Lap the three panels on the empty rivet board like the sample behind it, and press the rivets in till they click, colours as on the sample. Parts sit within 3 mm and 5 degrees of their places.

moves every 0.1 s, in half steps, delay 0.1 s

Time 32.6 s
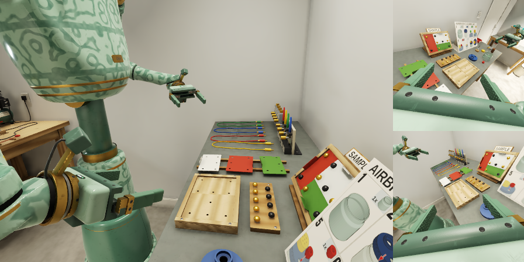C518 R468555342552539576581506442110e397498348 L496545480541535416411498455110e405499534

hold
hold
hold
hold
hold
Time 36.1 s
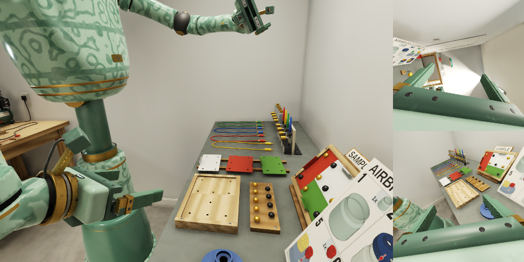C518 R468555342552539576581506442110e397498348 L546467421498499400451413502110e490463522

L491542559560550404500
L505540576557548417500
L515532589554544430500
L523522599552540442500
L528512599549536452500
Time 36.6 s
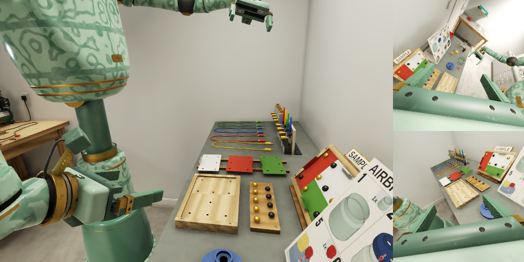C518 R468555342552539576581506442110e397498348 L546477439480557420404473504110e496443523

L527504597544530461500e507450503
Re497502500 L526498588538526469500e502462504
L522492577533520478500
L518488564525516485500
L511494547519510489500
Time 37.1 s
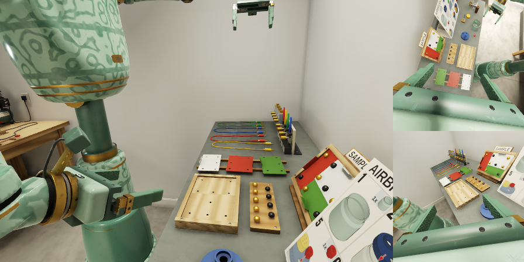C518 R468554342552539576581506442110e397498348 L553477462486585449403498523110e497430525

L507494529513506493500
L504494514
L500498503503502500500
hold
hold
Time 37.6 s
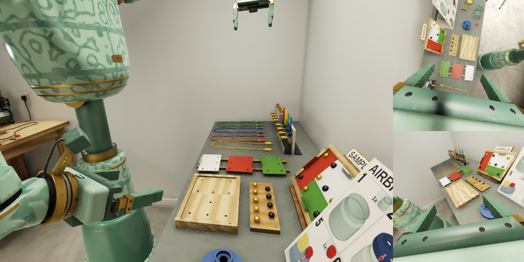C518 R468555342552539576581506442110e397498348 L554476467487589456404500527110e497426525

hold
R497484500499502502500 L499514502500500500489
R494464498496504502500 L499534502500500500460
R489438494493508502500 L499564502
R485414493492512504500 L497588500498500499469
